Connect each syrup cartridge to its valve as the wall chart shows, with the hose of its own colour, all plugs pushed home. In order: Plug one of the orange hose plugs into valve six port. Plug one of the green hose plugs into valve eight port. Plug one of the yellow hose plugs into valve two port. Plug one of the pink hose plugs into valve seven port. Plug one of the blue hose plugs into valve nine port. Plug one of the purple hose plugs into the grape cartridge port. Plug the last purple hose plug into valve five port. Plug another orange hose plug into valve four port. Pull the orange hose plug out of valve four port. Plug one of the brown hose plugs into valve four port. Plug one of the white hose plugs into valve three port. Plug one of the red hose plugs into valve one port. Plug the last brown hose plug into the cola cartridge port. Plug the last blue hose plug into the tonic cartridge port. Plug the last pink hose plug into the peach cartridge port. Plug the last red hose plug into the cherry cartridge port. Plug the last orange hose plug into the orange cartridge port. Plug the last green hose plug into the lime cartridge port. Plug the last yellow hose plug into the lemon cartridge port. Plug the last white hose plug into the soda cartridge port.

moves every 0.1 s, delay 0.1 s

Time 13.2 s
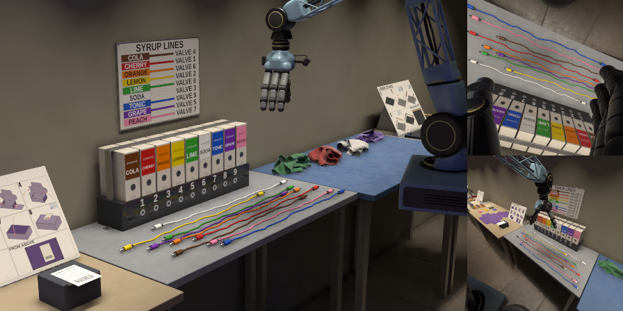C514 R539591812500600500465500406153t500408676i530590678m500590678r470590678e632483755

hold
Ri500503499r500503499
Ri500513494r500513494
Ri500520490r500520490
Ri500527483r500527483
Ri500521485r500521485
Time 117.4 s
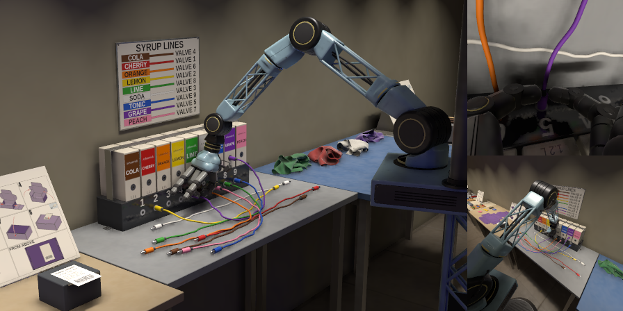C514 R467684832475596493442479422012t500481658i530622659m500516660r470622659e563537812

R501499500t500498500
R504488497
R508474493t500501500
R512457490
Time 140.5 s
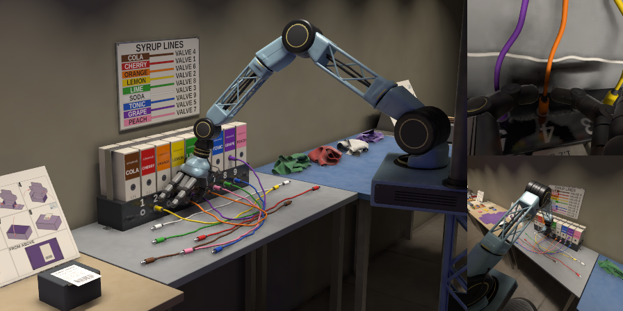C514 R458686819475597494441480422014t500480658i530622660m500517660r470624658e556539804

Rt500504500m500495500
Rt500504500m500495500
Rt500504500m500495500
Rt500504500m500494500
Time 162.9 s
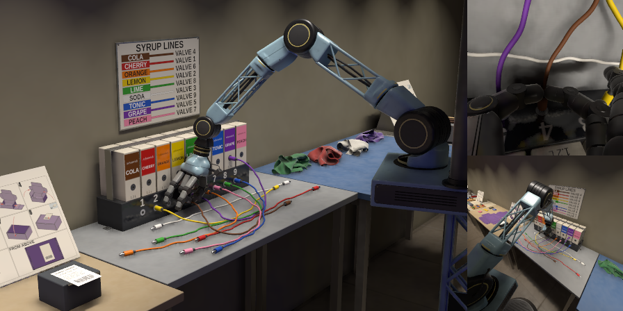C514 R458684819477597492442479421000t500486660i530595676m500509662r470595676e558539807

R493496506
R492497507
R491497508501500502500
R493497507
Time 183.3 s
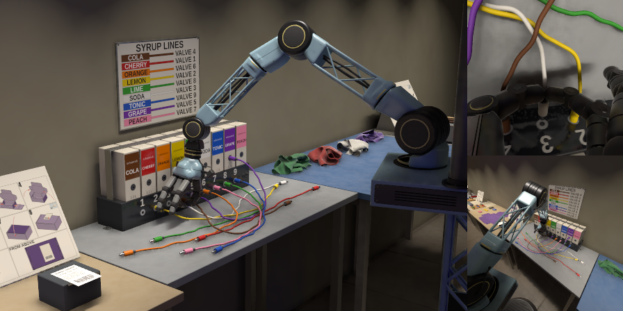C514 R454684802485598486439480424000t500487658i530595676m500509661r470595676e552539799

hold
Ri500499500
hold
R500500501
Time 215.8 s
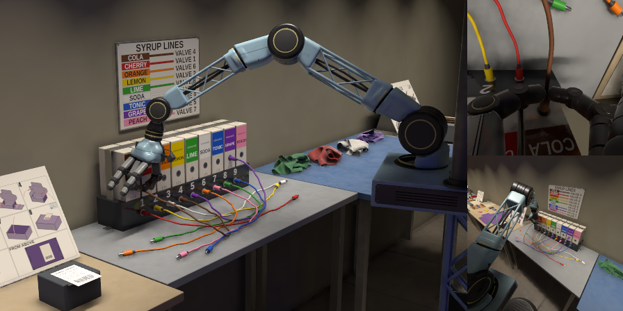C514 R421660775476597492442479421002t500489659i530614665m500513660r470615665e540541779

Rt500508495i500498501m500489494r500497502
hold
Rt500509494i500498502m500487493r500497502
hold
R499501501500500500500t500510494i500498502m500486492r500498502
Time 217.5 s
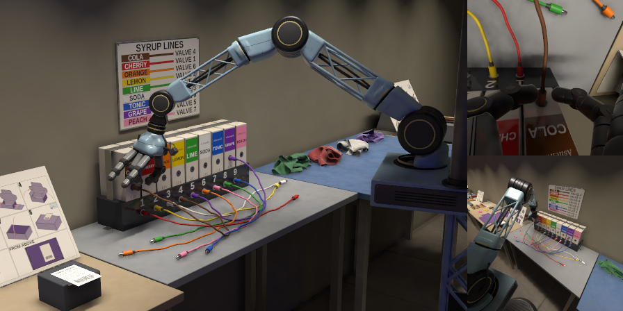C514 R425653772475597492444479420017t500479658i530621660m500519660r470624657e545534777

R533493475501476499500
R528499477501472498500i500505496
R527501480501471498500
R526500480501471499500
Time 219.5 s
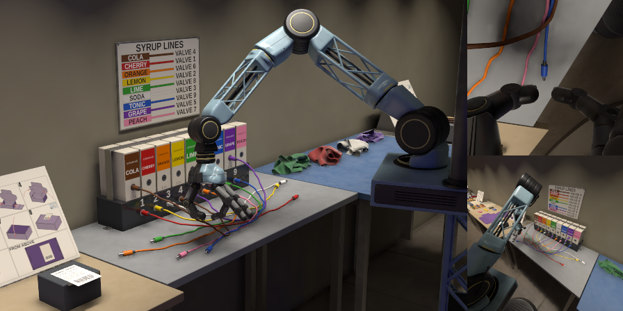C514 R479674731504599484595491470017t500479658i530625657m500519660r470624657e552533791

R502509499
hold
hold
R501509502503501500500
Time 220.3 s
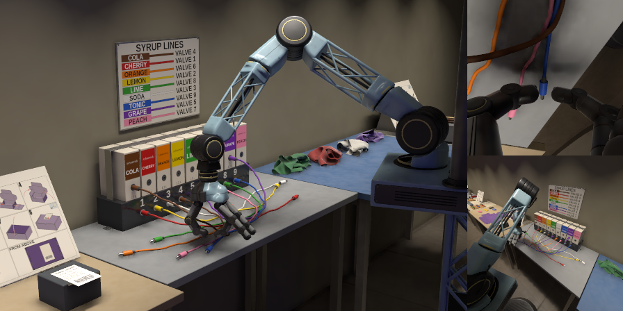C514 R480687732504599491596494471017t500479658i530625657m500519660r470624657e546537786

R501513503505501501500
R501505502
hold
hold
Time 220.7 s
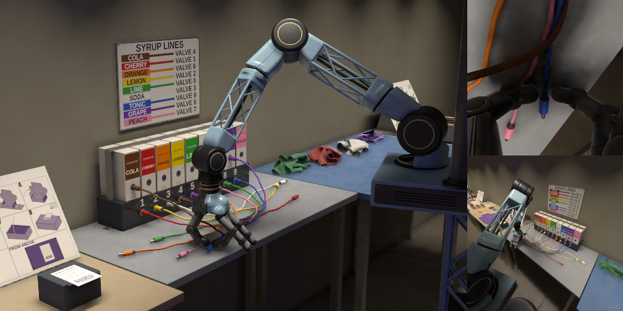C514 R481694734502600497595497470017t500479658i530625657m500519660r470625657e543539780

hold
hold
R500501500
R500502499500501501500
R500502499
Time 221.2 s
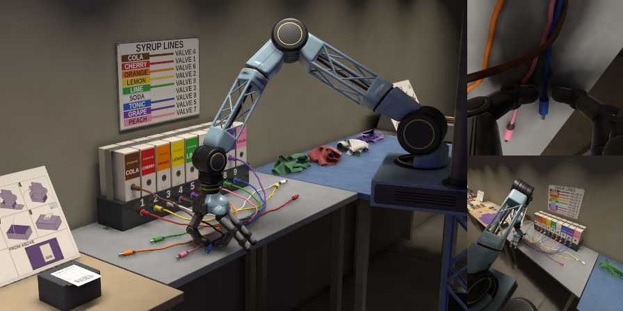C514 R481694734502600498595497470017t500479658i530625657m500519660r470625657e542539779

R500502500
hold
R500502500t500501500m500499500
R501501500t500505500m500496500
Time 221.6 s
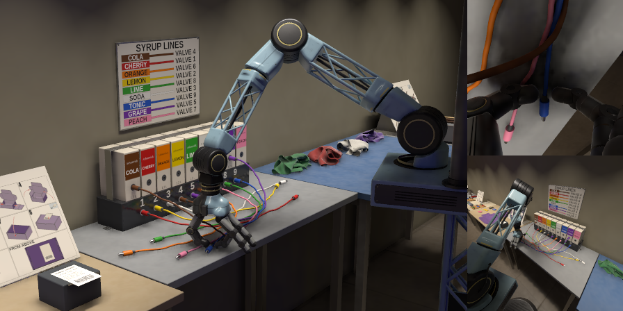C514 R481695734502600498595498469017t500479658i530625657m500519660r470625657e542539779

hold
Rm500496500
Rt500504500m500496500
Rm500496500
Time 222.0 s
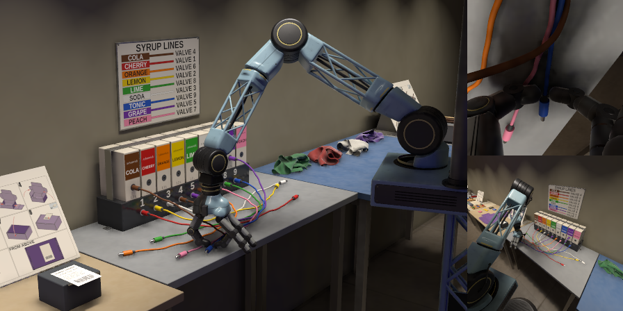C514 R481695734501600498595498469010t500482658i530625657m500515660r470625657e542539779

Rt500504500m500496500
Rt500504500m500496500
Rt500504500m500495501
Rt500500499m500495500
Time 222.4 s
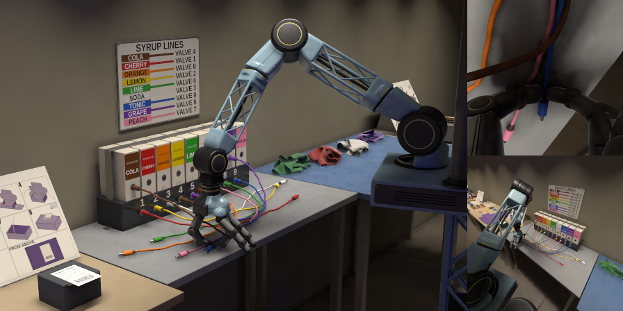C514 R481695734501600498595498469003t500485658i530625657m500511660r470625657e542539779

Rt500501499m500499499
R500502500t500504498i500498502m500496497r500498502
Rt500505498i500493506m500494497r500494505
Rt500505498i500493506m500494497r500493506
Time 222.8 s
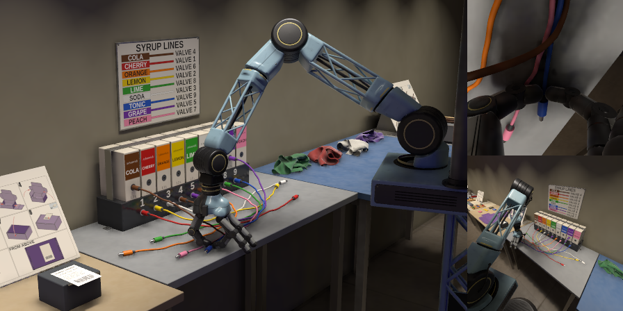C514 R481695734501600498595498469002t500485658i530625657m500510660r470624657e542539779

Ri500492506r500492506
Ri500492506r500492506
Ri500492506r500492506
Ri500492505r500492505
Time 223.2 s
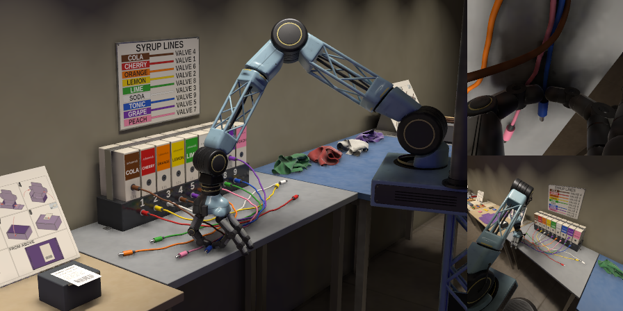C514 R481695734501600498595498469001t500486658i530615665m500510660r470615664e542539779

Ri500493504r500492505
R500498500t500505497i500495503m500493496r500492505
R502487502498502498500t500509495i500495503m500488493r500495503
R504474504496505497500t500512493i500494503m500483489r500495503
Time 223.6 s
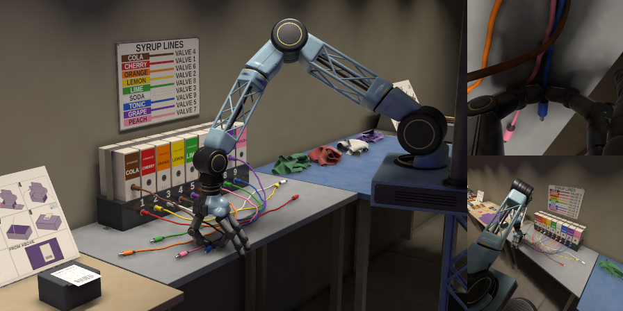C514 R481695734501600498595498469001t500486658i530606670m500510660r470605671e542538779

R505458509494508496500t500510494m500486491r500495503
R506448513492510495500t500507496m500489494r500497501
R506447519492514495500t500504498i500502499m500493497r500502499
R507452526493518496500t500503498i500507496m500495498r500508496
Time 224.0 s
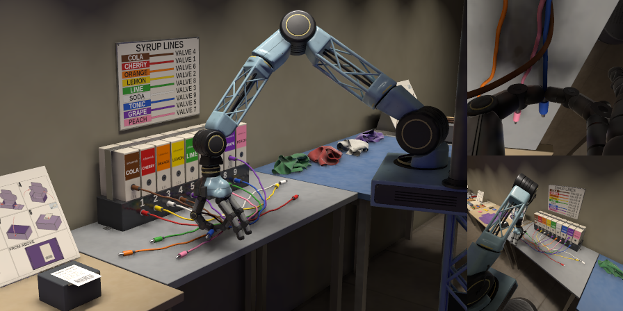C514 R483679737506599490591491459000t500487658i530600673m500509660r470600674e551532788

R506461529495521497500i500509495r500510494
R506469532496521497500i500509495r500509494
R505474532497521498500i500507496r500507496
R505477533497521499500i500505497r500505497
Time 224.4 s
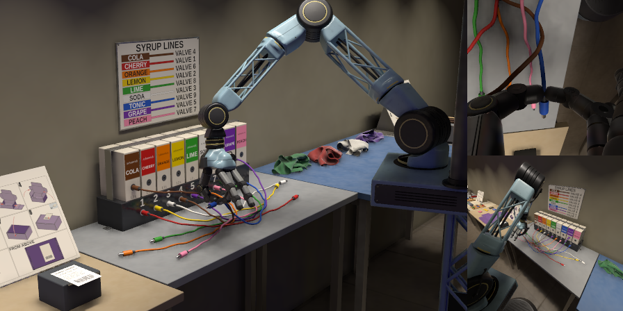C514 R486662748505598481575484436000t500486658i530609669m500509660r470609669e565522797

R506478534497521499500
R507480535498521499500r500504497
R508483538498521499500t500505497m500494496
R509487539499521499500m500493496r500506495
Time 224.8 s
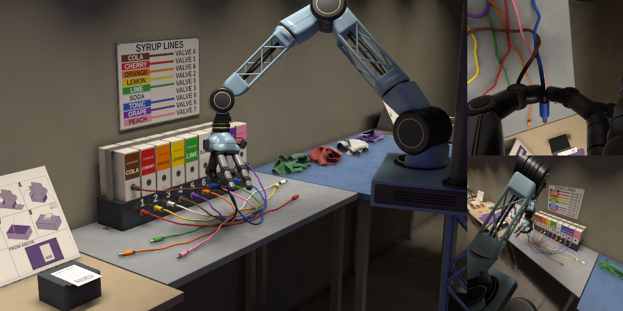C514 R488653762499597476552480417000t500486658i530614666m500509660r470612668e578515801

R509492544499521499500t500506497i500499500m500492496r500502498
R510496546500520500500i500499501m500491495
R512499549500520500500i500497502m500490495r500501499
R512499549500521500500t500507496i500496503m500490494
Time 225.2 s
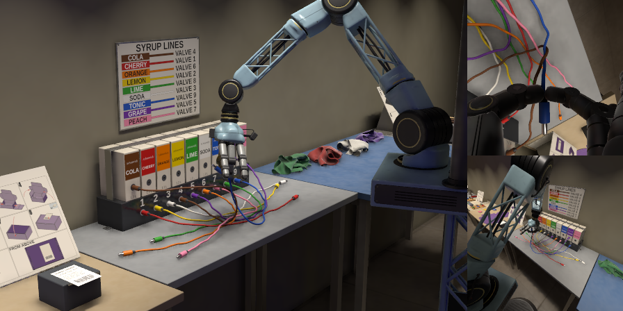C514 R492649780492597476524479405000t500486658i530614666m500510660r470613667e588510804

R512500550500521499500i500498501m500489494r500502498
R511501549501520499500t500508495i500498501m500488493r500502498
R511501549501520500500i500497501m500487493r500502498
R512500549501521500500t500509495i500495503m500487492r500503498
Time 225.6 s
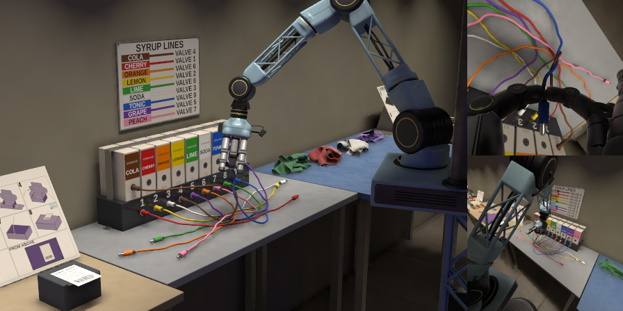C514 R497649801486597479494478403000t500487658i530610668m500509660r470610669e595508806

R512500550501521500500i500494503m500486492
R512501550501521500500t500510494i500494503m500485491r500503498
R511504551501520499500i500495503
R510508552500520499500i500496502m500484490r500499500
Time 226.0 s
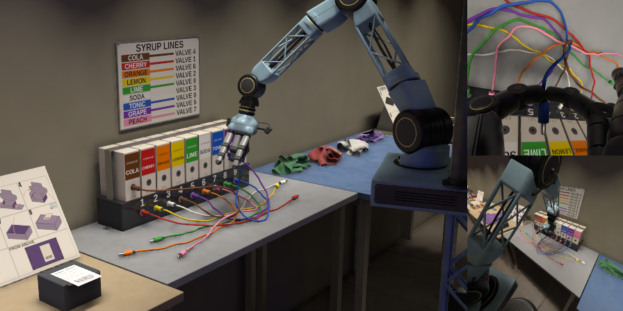C514 R502649823480597485464479409000t500487658i530603672m500510661r470611668e600507808

R507517552500518499500t500511493i500496502m500483489
R505525550500515499500i500496502m500482489r500499501
R499527536500509499500i500496502
R494523522501504500500m500483490r500503498
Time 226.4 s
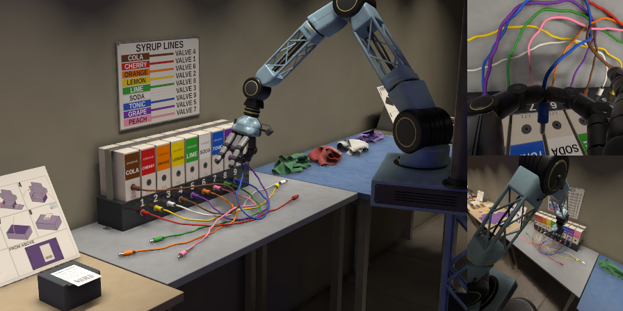C514 R505655845478597490441479422000t500487658i530599674m500509660r470605672e599512815

R494513509t500508495i500499500m500487492r500503498
Rt500506497i500504498m500490495r500505497
Rt500504498i500509496m500494497r500507495
Ri500512494r500508494
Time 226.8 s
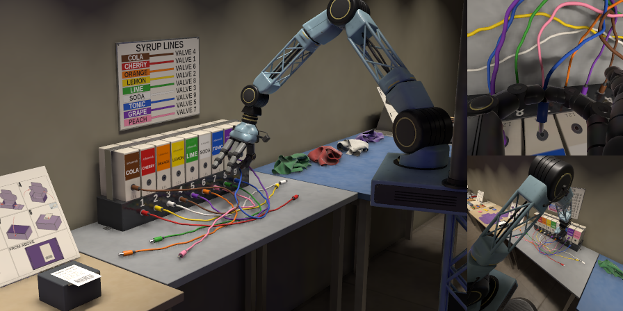C514 R504662851478597491438479424000t500487659i530597675m500510661r470608670e596517819

Ri500511494r500507495
R499501500i500508495r500503497
R492503505498497497500i500506496r500502498
R483505511496494495500
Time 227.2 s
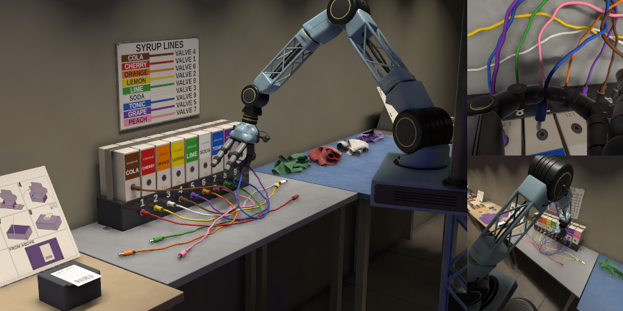C514 R504662851478597491438479424000t500487659i530610668m500510661r470616665e596517819

R477507516495493494500r500499501
R479507515496493494500r500498501
R486504510498495496500i500501499
hold
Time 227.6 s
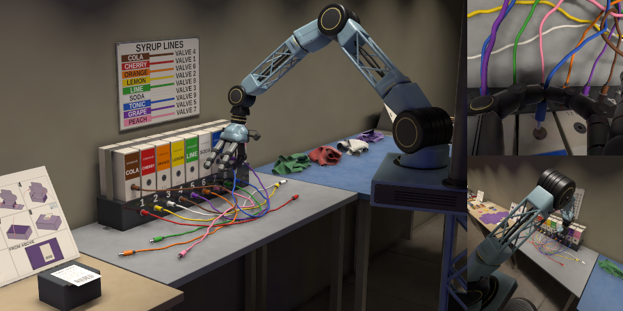C514 R496664856487598484444479420000t500487659i530614666m500510661r470615665e588528825

hold
Rr500501500
hold
hold
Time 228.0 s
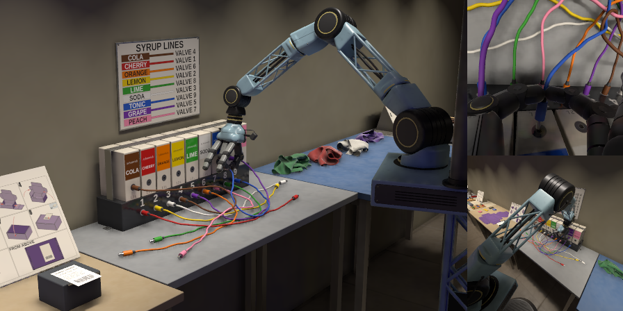C514 R495665857489598483445480419000t500487659i530614665m500510661r470615665e586530826

R498500500
R496501501
R495502502
R496501503500501501500
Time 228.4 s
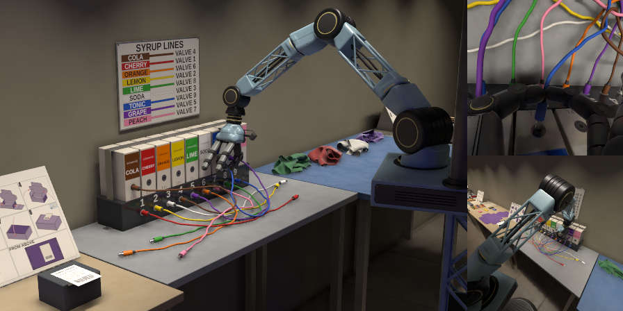C514 R494665857489598483445480419000t500487658i530614665m500510661r470615665e586531826

R498498502501501502500
R500495502502502504500
R501493502503502505500
R501493503503502505500
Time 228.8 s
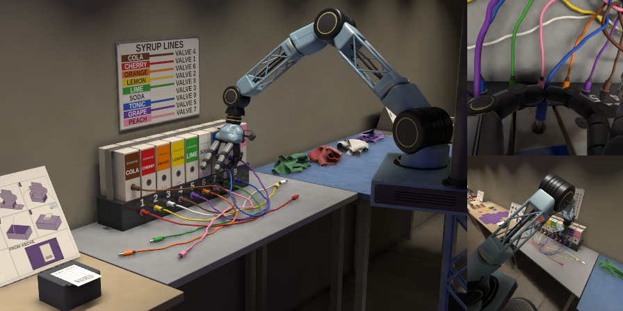C514 R493665858485598485444479420000t500487658i530614665m500510661r470615665e587530825

R501493503503502504500m500493496
R500493503503502504500t500505497i500499501m500492496r500499500
R500492504503502505500i500497502m500491495r500499501
R500493504503502504500t500506496i500496503m500490494r500497502
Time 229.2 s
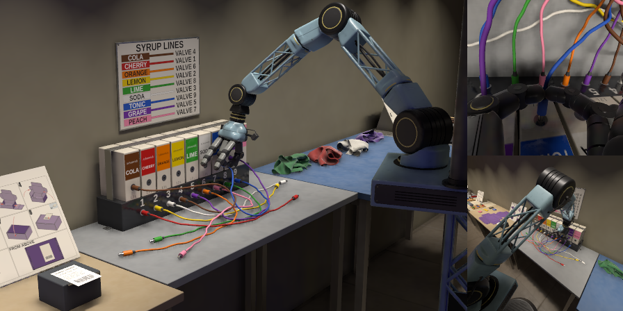C514 R493662858479597490443479421000t500487659i530614665m500510661r470614665e590526824

Ri500496503m500489494r500496503
Rt500507495i500496502r500498501
Rt500508495i500496502m500488493r500497502
hold
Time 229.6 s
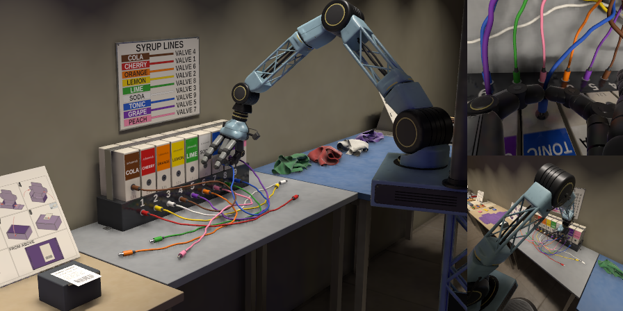C514 R493661859476597492442479421000t500487659i530610669m500510661r470611668e592523823

Rt500509494i500497502m500486492r500496503
R499498501
R499497502t500510494i500496502m500485491r500497502
R499496502t500510493i500496502m500484490
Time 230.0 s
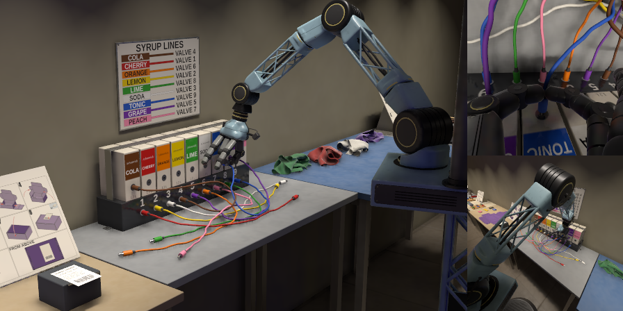C514 R493660859476597492442479421000t500487659i530606671m500510661r470608670e592523823

Rt500511493i500496502m500483490
Ri500496502m500483489r500498501
hold
Rt500512492i500496502m500481488r500497502
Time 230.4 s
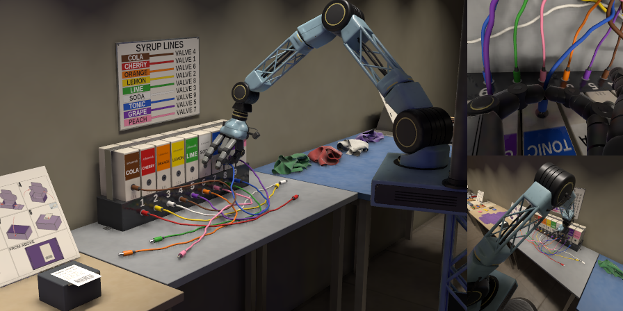C514 R493660859476597492442479421000t500487659i530600673m500510661r470605672e592523823

R497499502i500499501m500480487r500498501
R495498504t500513491i500502499r500499500
R494498506i500504498m500479486r500502499
R495499505t500514490r500500499
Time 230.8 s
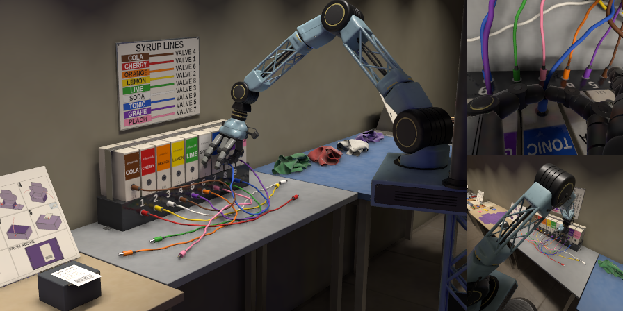C514 R493660860476597492442479421000t500487660i530600674m500510661r470603673e592524823

R494498505m500478485
R493498506t500515490m500477485r500499500
R493498507t500515489m500476484r500499500
R493497507t500516489i500499501m500476483r500499501
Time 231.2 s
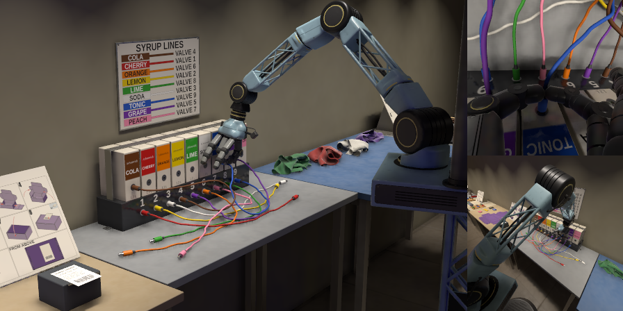C514 R492660860476597492442479421000t500487659i530602673m500510661r470603672e591525823

R494498505
R493498506t500517488i500498501m500475482r500498501
R492498507
R491497507i500498501m500473481r500497501
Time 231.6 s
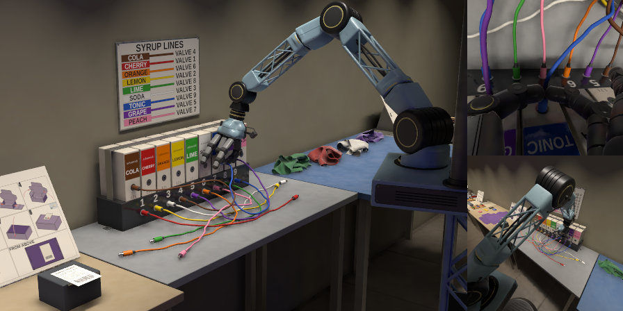C514 R491660861476597492442479421000t500487659i530600674m500510661r470600673e590525824

Rt500518487i500498501m500473480r500498501
hold
Rt500519486i500497501m500471479r500498501
hold
R499501501500500500500i500497501m500471478r500497501
R499500501t500517488i500502499m500474481r500502499
R499498501501500501500t500506493i500513493m500488490r500513493
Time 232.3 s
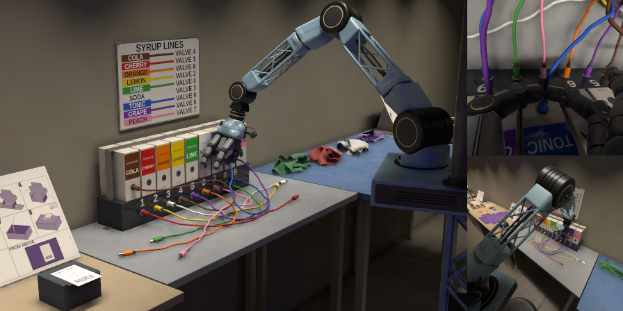C514 R491660861476597492442479421000t500487659i530596675m500510661r470596675e590525823

Rt500496497i500522487m500504497r500522487
Rt500492498m500509499
Rt500492499i500514490m500510500r500514490
Rt500495500i500510492r500509492
